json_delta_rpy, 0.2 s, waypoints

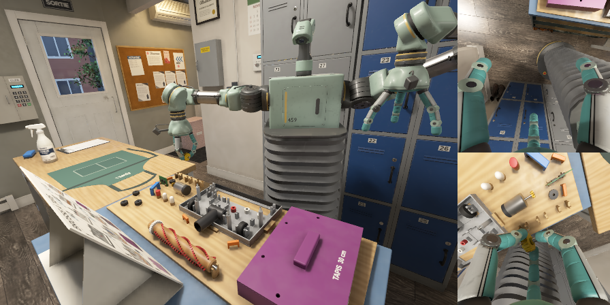R 264 -473 153, 0 0 -100, -100 -8 0, 22, tips 0 -21 146, 10 6 146, -21 13 146. L 344 224 287, 0 0 -100, 21 -98 0, 142, tips 0 82 147, 71 -41 147, -71 -41 147. Base. Camera 1006 -73 445, -91 -25 -34, -24 97 -7

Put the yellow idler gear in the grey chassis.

{"right": {"position": {"x": 46.0, "y": 70.6, "z": -0.6}, "rotation": {"roll": 0.5, "pitch": 0.0, "yaw": 0.0}, "grip": 0.05, "thumb": {"thumb_x": 0.0, "thumb_y": 6.0, "thumb_z": -2.0}, "index": {"index_x": -6.0, "index_y": -3.0, "index_z": -3.0}, "middle": {"middle_x": 8.0, "middle_y": -6.0, "middle_z": -3.0}}, "left": {"position": {"x": -0.1, "y": 0.1, "z": 0.1}}, "base": {"forward": 0.0, "left": 0.1, "turn_left": 0.0}}
